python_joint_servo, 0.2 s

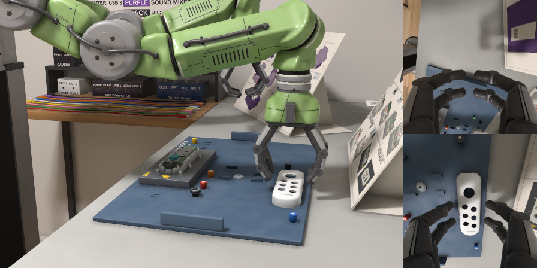R joints -14 33 16 53 134 128 147, 616 -63 45, 0 0 -100, 100 3 0, 58, tips 18 -37 146, 18 37 146, -18 36 147, -18 -37 146. L joints 18 -24 84 52 122 146 -57, 455 314 109, 0 -1 -100, 95 32 0, 12, tips 18 14 130, 18 -14 130, -18 -15 131, -18 14 131. Torso joints 702. Base. Camera 692 -898 331, -27 93 -25, 96 28 -1
right.servo_j([-0.248, 0.583, 0.283, 0.926, 2.335, 2.241, 2.560])
right.gripper.move(0.058)
right.move_thumb(0.018, -0.037, 0.146)
right.move_index(0.018, 0.037, 0.146)
right.move_middle(-0.018, 0.036, 0.147)
right.move_ring(-0.018, -0.037, 0.146)
left.servo_j([0.307, -0.427, 1.469, 0.910, 2.124, 2.551, -1.002])
left.gripper.move(0.012)
left.move_thumb(0.018, 0.014, 0.130)
left.move_index(0.018, -0.014, 0.130)
left.move_middle(-0.018, -0.015, 0.131)
left.move_ring(-0.018, 0.014, 0.131)
torso.move(0.702)
base.move(0.000, 0.000, 0.000)

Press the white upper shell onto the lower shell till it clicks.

right.servo_j([-0.245, 0.594, 0.246, 0.917, 2.378, 2.181, 2.596])
right.move_middle(-0.018, 0.037, 0.146)
left.move_thumb(0.018, 0.015, 0.130)
